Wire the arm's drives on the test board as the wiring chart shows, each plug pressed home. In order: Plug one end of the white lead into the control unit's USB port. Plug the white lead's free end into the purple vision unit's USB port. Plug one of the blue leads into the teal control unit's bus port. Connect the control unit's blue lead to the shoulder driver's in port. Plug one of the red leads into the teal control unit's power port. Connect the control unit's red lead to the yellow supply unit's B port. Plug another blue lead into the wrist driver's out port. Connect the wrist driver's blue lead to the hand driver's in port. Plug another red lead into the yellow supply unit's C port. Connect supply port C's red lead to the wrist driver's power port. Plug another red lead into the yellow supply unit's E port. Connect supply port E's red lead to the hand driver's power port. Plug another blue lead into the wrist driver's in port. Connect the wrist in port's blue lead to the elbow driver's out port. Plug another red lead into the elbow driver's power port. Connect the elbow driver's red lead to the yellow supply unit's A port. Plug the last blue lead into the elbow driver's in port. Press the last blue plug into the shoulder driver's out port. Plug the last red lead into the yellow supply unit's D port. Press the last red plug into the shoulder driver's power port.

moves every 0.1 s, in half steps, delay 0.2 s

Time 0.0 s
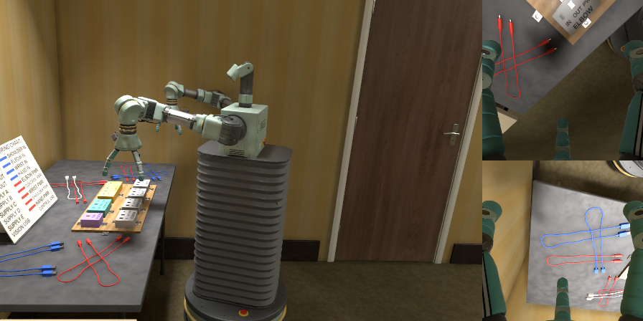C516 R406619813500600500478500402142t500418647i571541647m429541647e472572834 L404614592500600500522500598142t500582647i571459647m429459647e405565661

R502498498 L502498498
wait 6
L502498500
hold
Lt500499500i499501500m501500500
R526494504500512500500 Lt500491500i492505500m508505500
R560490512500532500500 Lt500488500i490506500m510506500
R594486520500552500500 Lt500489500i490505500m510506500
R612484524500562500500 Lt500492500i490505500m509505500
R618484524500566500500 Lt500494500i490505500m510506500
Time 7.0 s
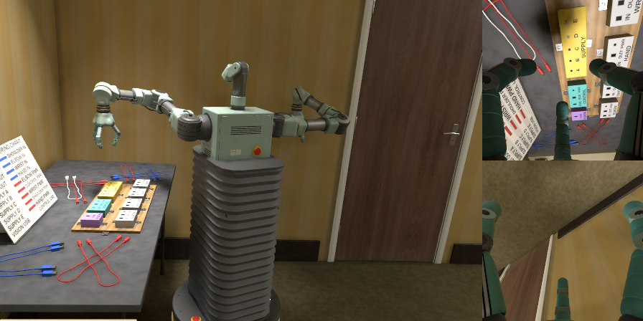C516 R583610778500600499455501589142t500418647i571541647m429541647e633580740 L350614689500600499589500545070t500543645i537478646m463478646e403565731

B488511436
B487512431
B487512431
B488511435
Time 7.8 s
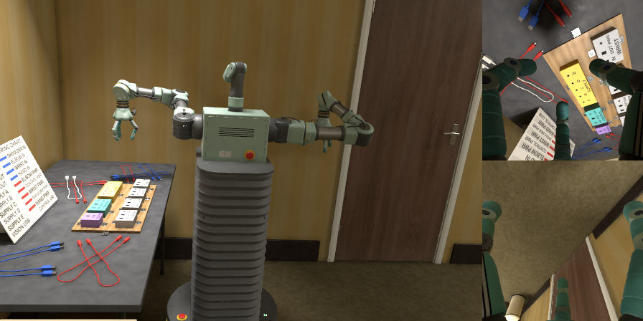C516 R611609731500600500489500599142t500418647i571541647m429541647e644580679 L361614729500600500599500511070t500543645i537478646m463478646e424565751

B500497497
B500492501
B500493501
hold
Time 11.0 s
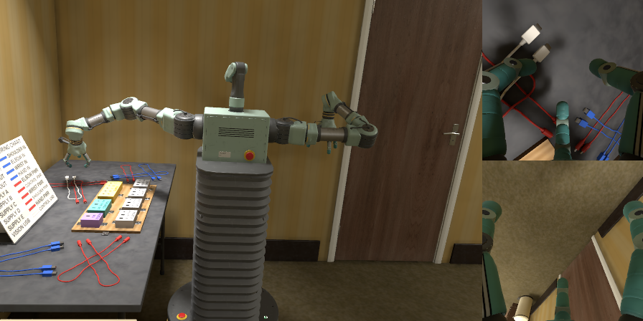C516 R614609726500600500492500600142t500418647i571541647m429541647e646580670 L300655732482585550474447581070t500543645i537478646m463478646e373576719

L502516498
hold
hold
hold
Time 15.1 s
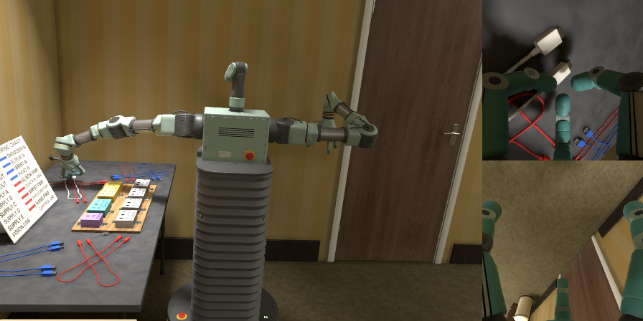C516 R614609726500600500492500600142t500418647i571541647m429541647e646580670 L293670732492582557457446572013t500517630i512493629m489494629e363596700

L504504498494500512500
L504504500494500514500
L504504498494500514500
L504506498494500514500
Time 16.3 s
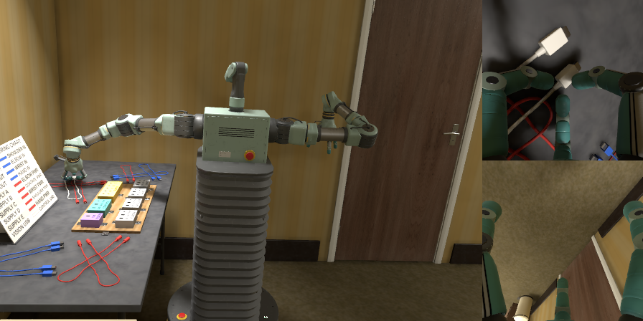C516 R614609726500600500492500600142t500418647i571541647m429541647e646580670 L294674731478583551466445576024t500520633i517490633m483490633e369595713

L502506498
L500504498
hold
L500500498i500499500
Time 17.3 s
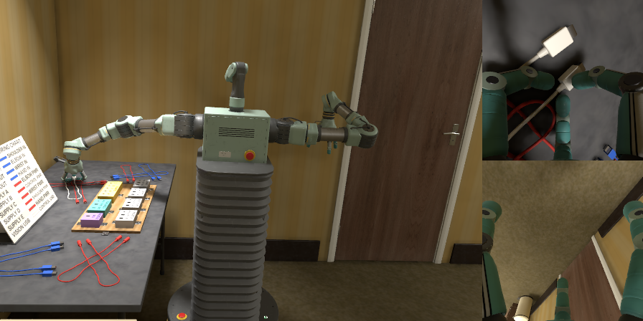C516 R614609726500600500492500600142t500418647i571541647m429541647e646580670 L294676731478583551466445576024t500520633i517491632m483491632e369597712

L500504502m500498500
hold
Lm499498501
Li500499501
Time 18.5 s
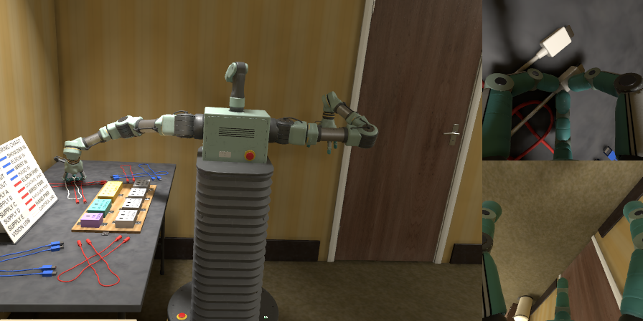C516 R614610726500600500492500600142t500418647i571541647m429541647e646580670 L293676732478584550466445577013t500516632i512494633m488494633e369598712

Lt500496498i495502496m505502496
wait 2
L500500500m504501497
L500494500
L500488500
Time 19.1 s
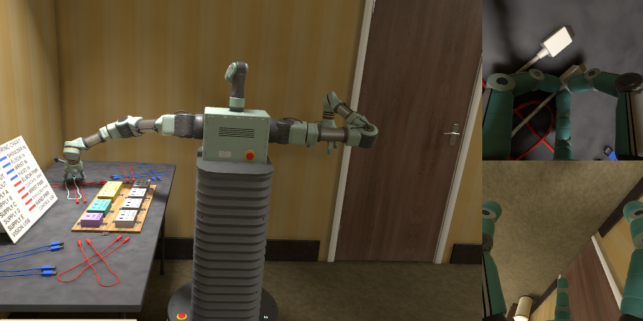C516 R614609726500600500492500600142t500418647i571541647m429541647e646580670 L293676732478584550466445577010t500515631i511495632m489495632e369598712

L500478500t500498500m503502498
L502466498
L502452498i497501498
L502440498i496501498m504501498
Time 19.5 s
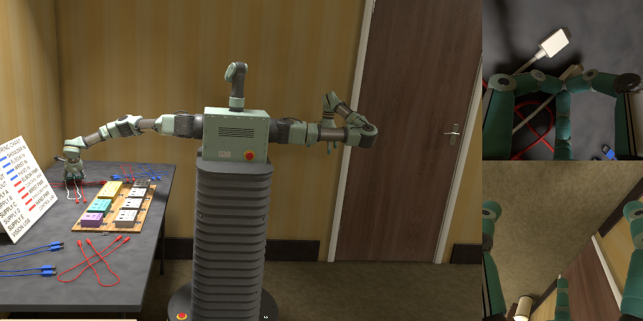C516 R614609726500600500492500600142t500418647i571541647m429541647e646580670 L293674732478584550466446577007t500513631i509496631m491495631e369596713

L500444498t500499499
L502464498
L500486498
Lt500499500
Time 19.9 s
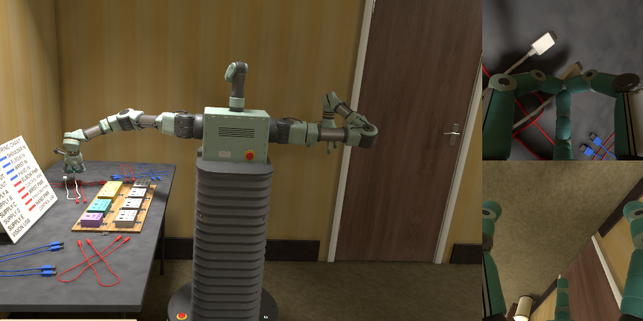C516 R614609726500600500492500600142t500418647i571541647m429541647e646580670 L293665732478584550466445577006t500513631i509496631m491496631e370589715

hold
hold
Li496502498
L502492498t500498500i495502497m505502497
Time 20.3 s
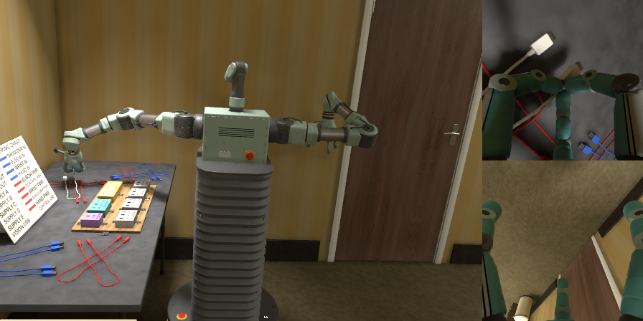C516 R614609726500600500492500600142t500418647i571541647m429541647e646580670 L293665732478584550466446577006t500512631i509496632m491496631e370588715

L502464498t500496498i492504495m508504495
L502430500i491504494m509504494e508460516
L502398500t500496498i491504494
L502386500
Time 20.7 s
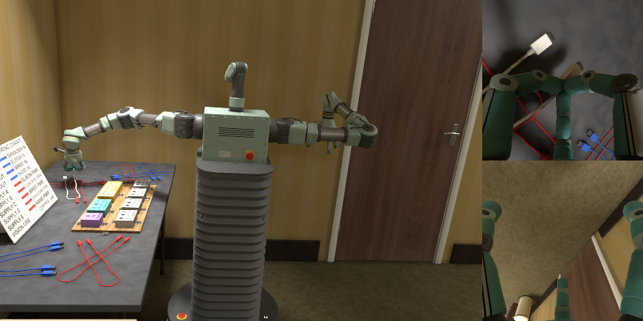C516 R614609726500600500492500600142t500418647i571541647m429541647e646580670 L293661732478584550466446577003t500510630i509497632m491497631e370587716

L502386498
L500396498m510503494
L500412498
L500430498i490503494
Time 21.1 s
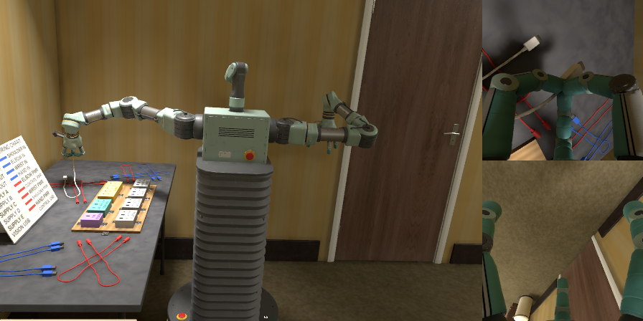C516 R614609726500600500492500600142t500418647i571541647m429541647e646580670 L294642732478584550466446577002t500509629i509497632m491497631e372575718

L500456498
Lt500497499m510503494
hold
hold
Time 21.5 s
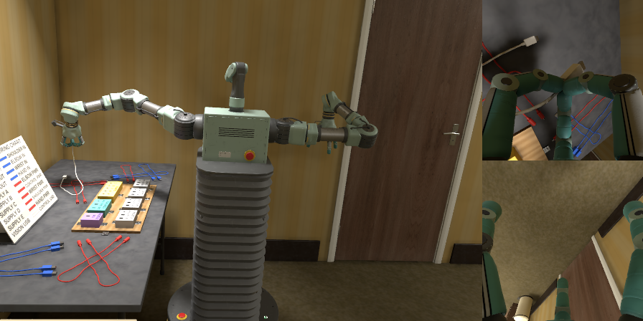C516 R614609726500600500492500600142t500418647i571541647m429541647e646580670 L293630732478584550466446577002t500509629i509498632m491497632e373566718

hold
Li489504493 B498498500
B493490500
B487480501
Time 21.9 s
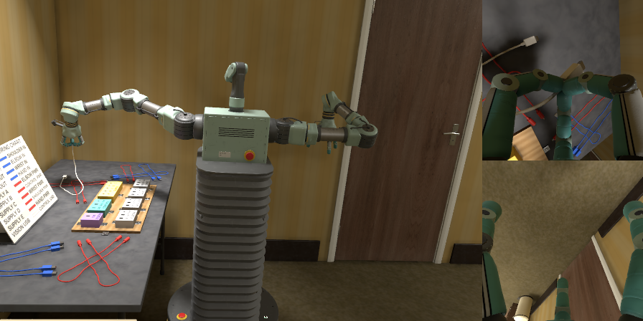C516 R614609726500600500492500600142t500418647i571541647m429541647e646580670 L293630732478584550466446577002t500508630i509497632m491497632e373566718

B480470501
B474461501
B469454501
B466450501
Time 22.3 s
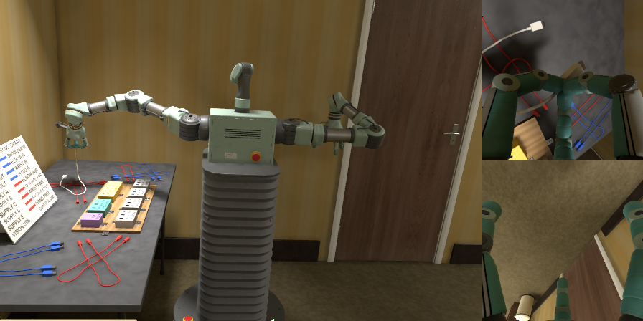C516 R624609721500600499492501600142t500418647i571541647m429541647e653580665 L303631726478584550466446577002t500508630i508498633m491497632e381565713

B464448501
B464447502
B465449502
B468454501
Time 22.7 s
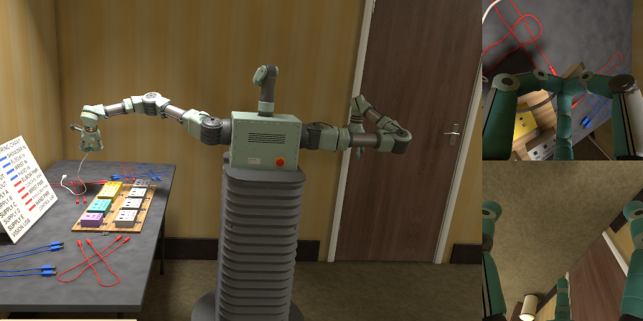C516 R647609707500600500492500600142t500418647i571541647m429541647e676580654 L326630712478584550466446577002t500508630i508498633m491497632e403566700

B473460501
B478468501
B484477501
B492488500
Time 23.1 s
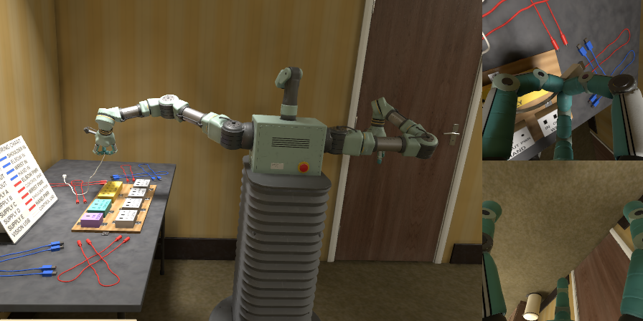C516 R668610696500600500491500600142t500418647i571541647m429541647e697580643 L347629699477584550466445576002t500508630i508498633m491497632e424566687

hold
hold
hold
hold
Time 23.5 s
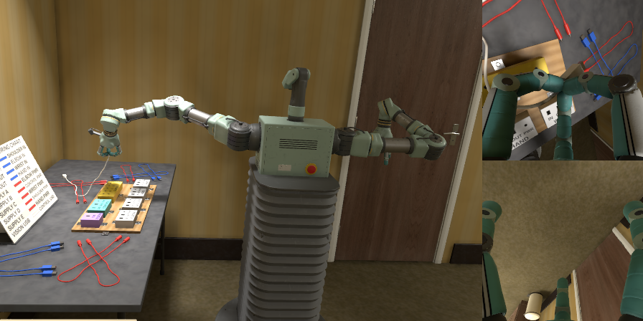C516 R672609694500600500491500600142t500418647i571541647m429541647e704580640 L351630697477584550466445576002t500508630i508498633m491497632e430566683

hold
hold
hold
hold
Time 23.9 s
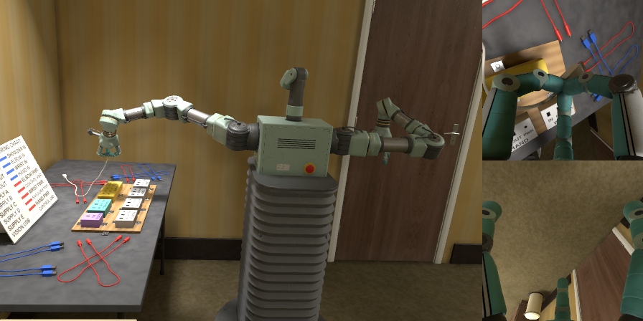C516 R672609694500600500491500600142t500418647i571541647m429541647e703580639 L351630697477584550466445576002t500508630i508498633m491497632e430566684

hold
hold
hold
hold
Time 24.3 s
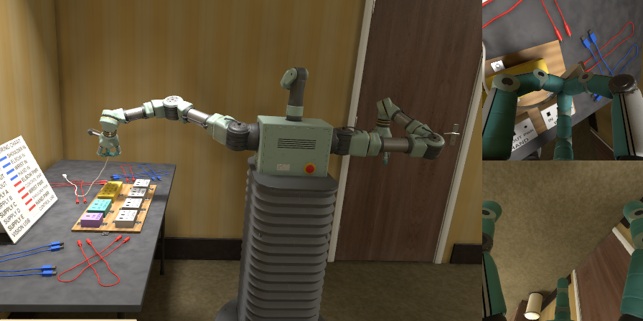C516 R671609694500600500491500600142t500418647i571541647m429541647e703580639 L350630697477584550465446576002t500508630i508498633m491497632e430566683

L504496480496518508500
L504498464490536518500
L504498450488550524500
L506498450486552524500
L506496450488552524500
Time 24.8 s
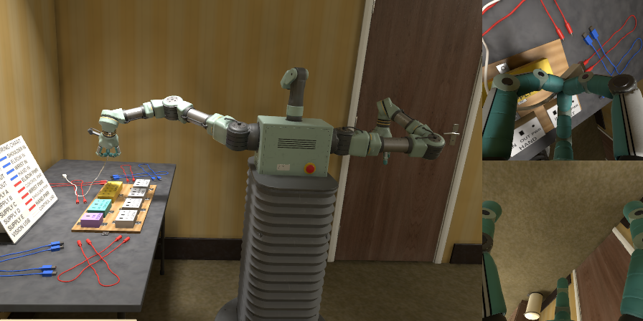C516 R672609694500600500491500600142t500418647i571541647m429541647e703580639 L351630694478584550476446581002t500508630i508498633m491497632e430566683

L506496450488552524500
L506498450488552524500
L506498450488554524500
L506498450490554524500
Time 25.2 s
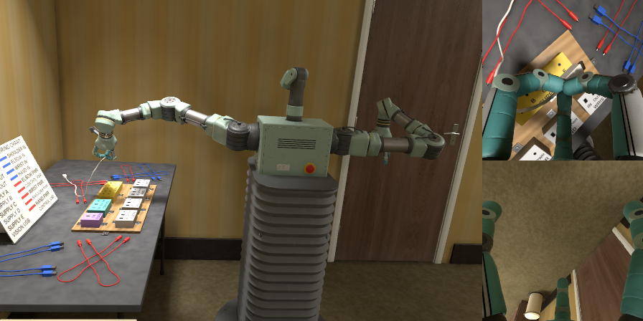C516 R672609694500600500491500600142t500418647i571541647m429541647e703580639 L352630685482585549512452587002t500508630i508498633m491497632e427567679

L506496450490554524500
L506496450490552524500
L506498452490552524500
L506498452492552524500
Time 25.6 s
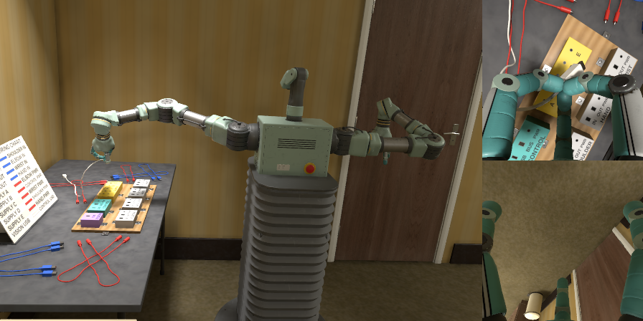C516 R671609694500600500491500600142t500418647i571541647m429541647e703580639 L353630676485586549548463579002t500508630i508498633m491497632e424568675

L506498450492554524500
L506496450492554524500
L506496450492554524500
L506496452494554524500
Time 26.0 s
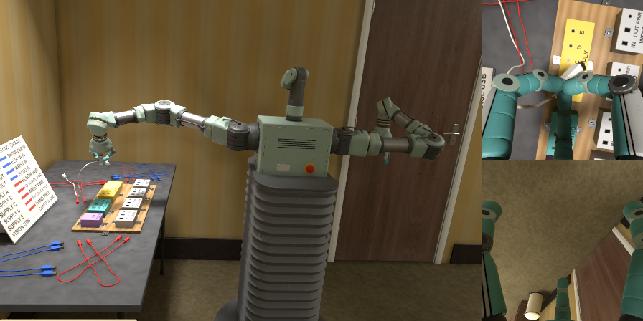C516 R671609694500600500491500600142t500418647i571541647m429541647e703580639 L354630667488587549577477560002t500508630i508498633m491497632e422570670

L506498450494554522500
L504498450494554522500
L504498450496552524500
L506496450496552524500
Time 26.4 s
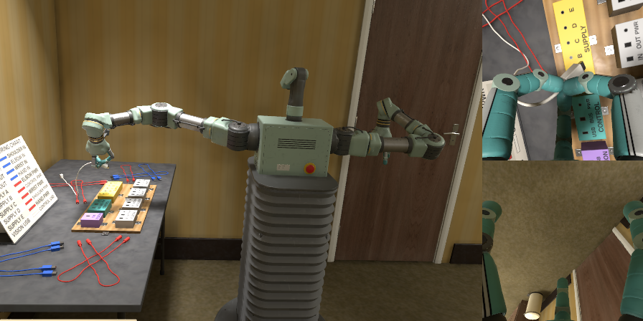C516 R671609694500600500491500600142t500418647i571541647m429541647e703580639 L354630659492587548595492530002t500508630i508498633m491497632e419571665

L508496452496554524500
L506496452496554524500
L506498450498554524500
L506498450498554524500
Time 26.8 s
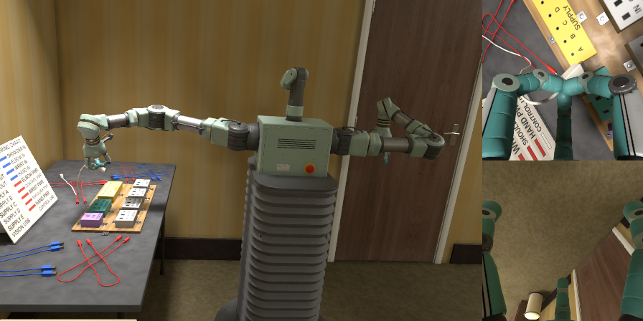C516 R671609694500600500491500600142t500418647i571541647m429541647e703580639 L355630650495588548600508497002t500508630i508498633m491497632e417573659

L506500450498554524500
L506502452498554524500
L506504452498554524500
L506510452498554522500
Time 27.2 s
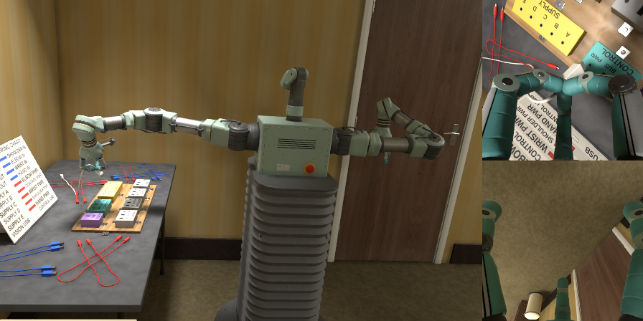C516 R671609694500600500491500600142t500418647i571541647m429541647e703580639 L356630641498588548590522463002t500508630i508498633m491497632e415575652

L506516456500554522500
L506522460502554524500
L506528464502554524500
L504534470502554524500
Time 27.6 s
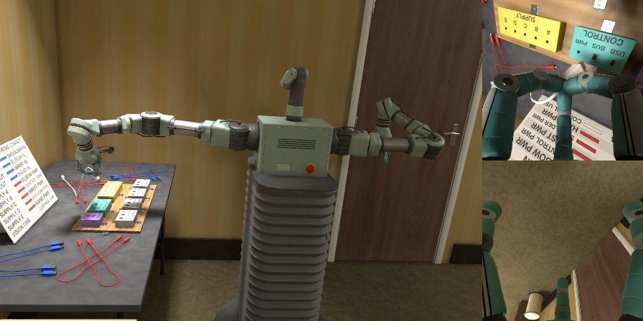C516 R671609694500600500491500600142t500418647i571541647m429541647e703580639 L357633632502588547568533434002t500508630i508498633m491497632e413578644

L504538474500554524500
L502540480502552524500
L502544486502550522500
L502550490502534516500
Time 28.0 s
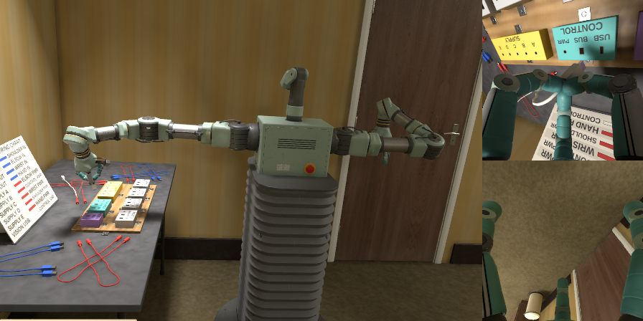C516 R671609694500600500491500600142t500418647i571541647m429541647e703580639 L358639627505588547536542417002t500508630i508498633m491497632e413583638

L502554494500518508500
L502538498
hold
hold
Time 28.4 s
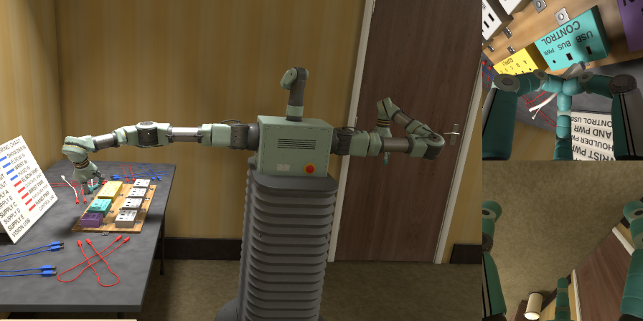C516 R671609694500600500491500600142t500418647i571541647m429541647e703580639 L358649625507588547511546412002t500508630i508498633m491497632e412587634

hold
hold
L504510496504494498500
L506520494510490496500
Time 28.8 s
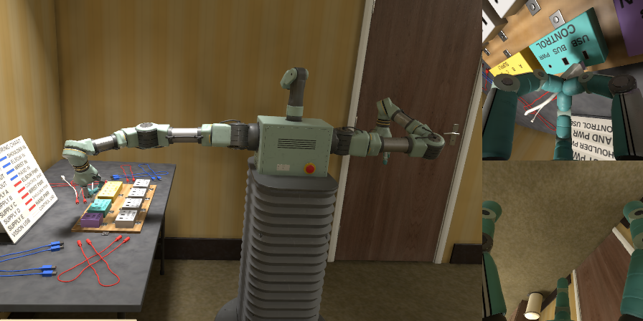C516 R671609694500600500491500600142t500418647i571541647m429541647e703580639 L358651625507588546510545412002t500508630i508498633m491497632e413588634

L506522494510488494500
L504516496508490496500
L500510500
L498506502e498510492
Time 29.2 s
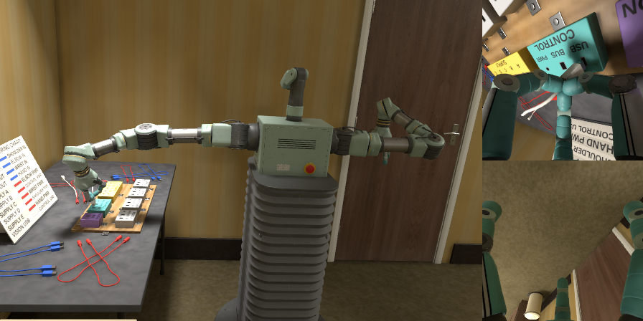C516 R671609694500600500491500600142t500418647i571541647m429541647e703580639 L358655625507586551516550415002t500508630i508498633m491497632e413588631

L498504502
L498504502
L496504502
L496502500
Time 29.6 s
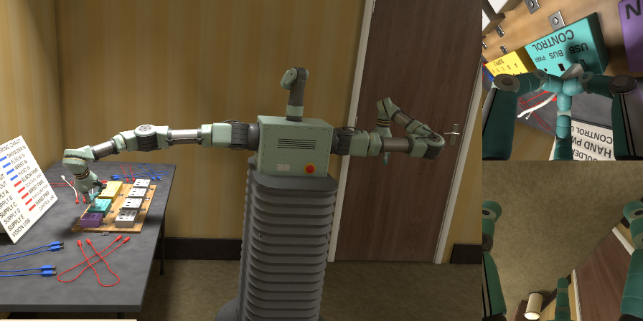C516 R671609694500600500491500600142t500418647i571541647m429541647e703580639 L358656625506585552518550415002t500508630i508498633m491497632e413590629

L498504500
L502506500
L506506496500500510500
L512502492498500520500
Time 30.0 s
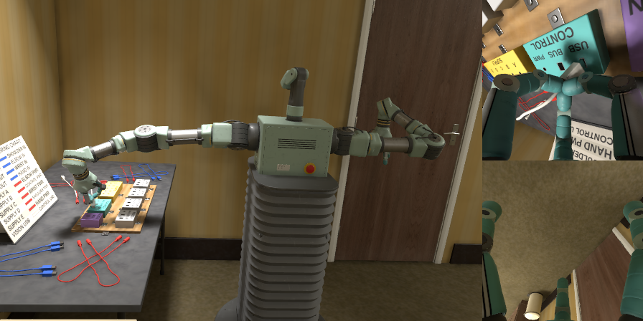C516 R672609694500600500491500600142t500418647i571541647m429541647e703580639 L357657626506585552518550415001t500508630i508497633m491497633e413590628

L514500488498500524500
L512498486496500522500
L510500482498502516500t500498499m511505493
L508502482496502510500
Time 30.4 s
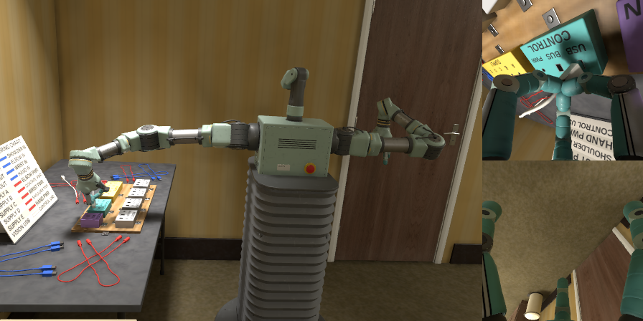C516 R672610694500600500491500600142t500418647i571541647m429541647e703580639 L359657625496586551512552415001t500507630i508496633m491496633e413591636

L504504486488500502500t500497499
L502504496476500496500
L500504502468500494500
L500502504466500494500t500497498
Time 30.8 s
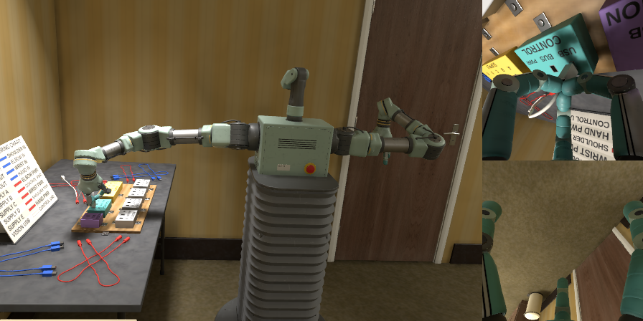C516 R672609694500600500491500600142t500418647i571541647m429541647e703580639 L360657622492588547509548413001t500507630i508497633m491497633e413592641

L500502502466500494500
L500504500466500494500
L500504500466500494500
L500504500466500494500
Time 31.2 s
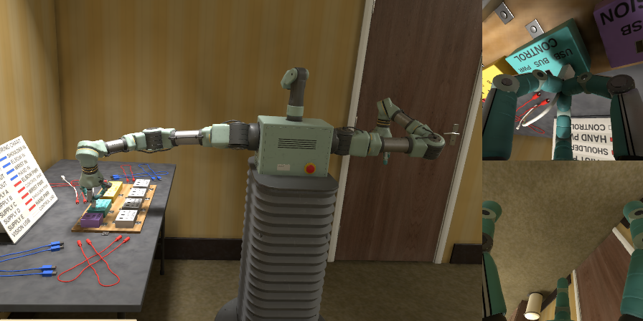C516 R672610694500600499491501600142t500418647i571541647m429541647e703580639 L360657622495596528511528405001t500507630i508497633m491497633e415595649

L500504502466500494500
L500504502468500494500
L500504502478500496500
L500504500
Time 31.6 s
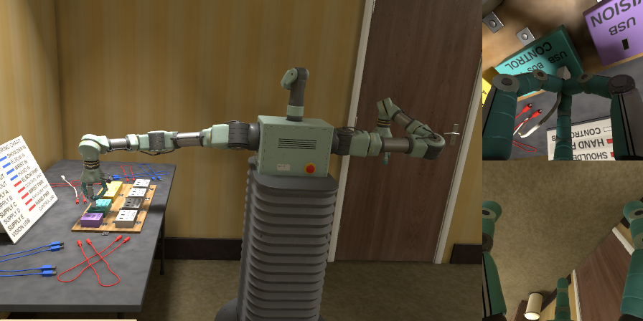C516 R672610694500600500491500600142t500418647i571541647m429541647e703580639 L360657622498600507511507401002t500508631i509497633m491497633e418599656

hold
hold
L500504496t500494495i485507489m516506489
L498506496t500493495i484507488m517507488
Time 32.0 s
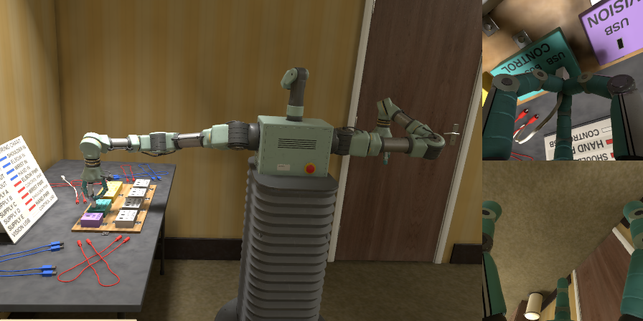C516 R672610694500600500491500600142t500418647i571541647m429541647e703580639 L360657622499600500511500401002t500508631i509497633m491497633e419601659

L498508496
L500510498
L500514498
L500518500
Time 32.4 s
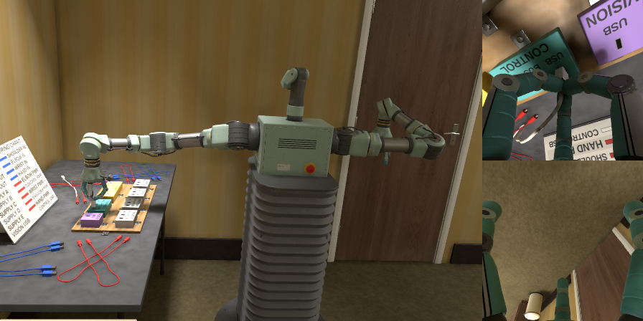C516 R672610694500600500491500600142t500418647i571541647m429541647e703580639 L360657622499600500511500401002t500508631i509497633m491497633e419601658

L498522500
L498522500
L500522500
L500524500
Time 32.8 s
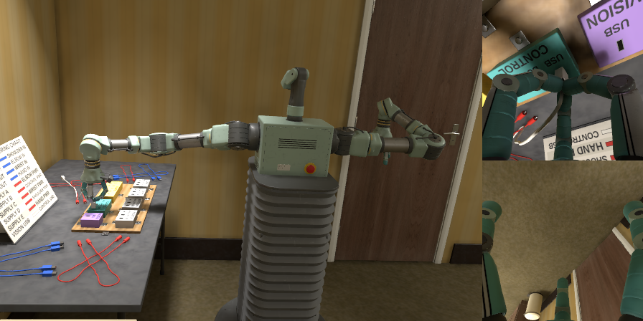C516 R672610694500600500491500600142t500418647i571541647m429541647e703580639 L360659621499600500511500401002t500508631i509497633m491497633e419602658

L498526500
L498522500
L498514500
L500506500m517508488
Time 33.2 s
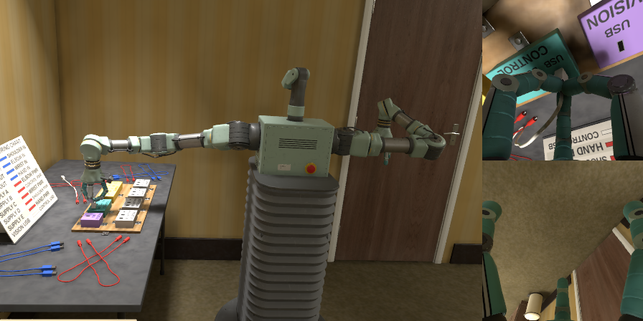C516 R672610694500600500491500600142t500418647i571541647m429541647e703580639 L360659621499600500512500401002t500507630i509497632m490496633e419603658

L500504500t500498498i489505492m512505491
Lt500506501i500498497m501499497
Lt500512503i507494500m493494499
L500502498t500513504i509492501m492493500
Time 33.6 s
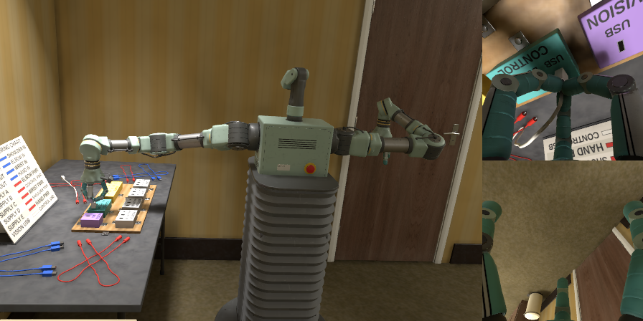C516 R672609694500600500491500600142t500418647i571541647m429541647e703580639 L360659622499600500512500401003t500508630i509497632m490497633e419602658

Lt500507502i509493502m491493502
Li508495502m493495502
Li506496502m497498501
Li500500501m500500501
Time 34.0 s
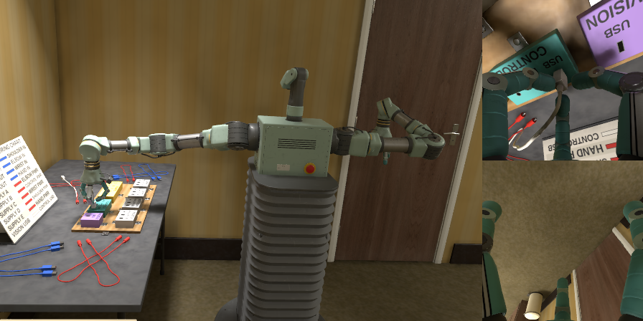C516 R672609694500600500491500600142t500418647i571541647m429541647e703580639 L360660621500600500511500401024t500520633i517490632m483490632e419603658

Lm502501500
Li497502500
hold
hold
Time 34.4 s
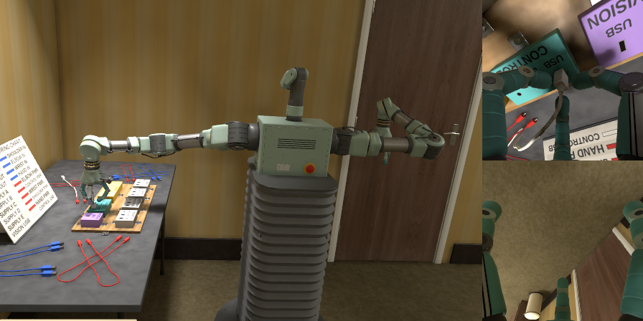C516 R671609694500600500491500600142t500418647i571541647m429541647e703580639 L359660622500600500511500401026t500520633i518489633m482489633e419603658

L500462498m500501500
L500424498
L500394498
L502392498
L502404498
